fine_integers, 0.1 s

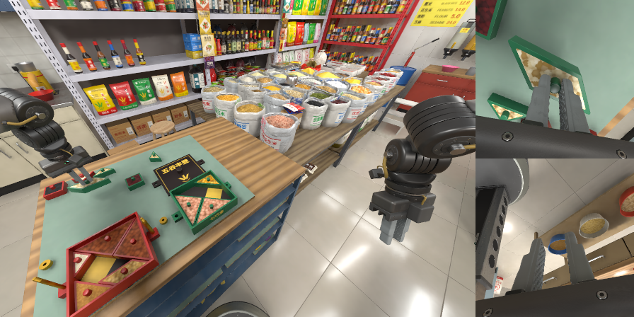R 301 -378 170, -40 -8 -91, 18 -98 0, 24. L 524 570 120, 0 1 -100, -81 58 0, 12. Base. Camera 134 1 572, 75 0 -66, 0 -100 0
30084,-37822,17015,30215,2777,-6459,2438,52400,56992,12009,-14284,27904,123,1211,0,0,0

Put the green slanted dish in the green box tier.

30094,-37844,17012,30209,2781,-6457,2438,52635,50908,11991,-14327,27961,37,29,7,0,4
